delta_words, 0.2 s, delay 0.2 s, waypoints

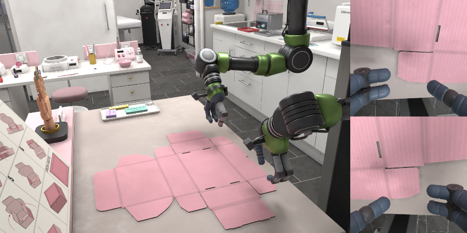R 128 467 1006, 4 99 -15, -28 16 95, 45, tips 0 -32 129, 12 31 131, -12 31 131. L 221 467 689, -4 99 15, -28 -15 95, 45, tips 0 32 129, 12 -30 130, -12 -31 130. Base. Camera 527, -2 39 92, 100 5 0

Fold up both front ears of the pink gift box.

R right 1 down 25 near 3 tipaway 0 close 1t500501501i500500500m500500500 L left 1 down 24 away 1 tipaway 0 open 1t500501500i500500500m500500500 B500500500
